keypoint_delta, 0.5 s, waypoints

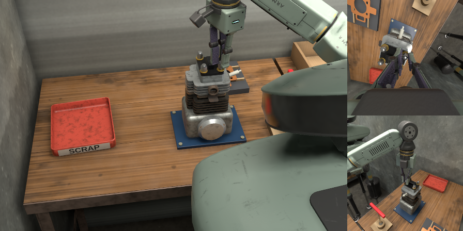R 107 596 880, 0 100 0, 47 0 -88, 13. Base. Camera 846, -1 66 75, 100 2 0

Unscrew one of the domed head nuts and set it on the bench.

R495498501487500471511500533 B500500500
